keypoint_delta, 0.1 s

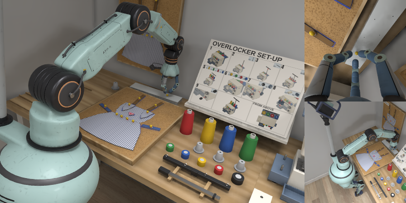R 135 625 1244, -1 100 0, 52 1 85, 18, tips 0 -17 146, 15 9 146, -14 9 147. Base. Camera 668, 5 49 87, 100 -9 0

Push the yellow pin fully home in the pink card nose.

R502512503499500499500500499t500499500i499500500m500500500 B500500500
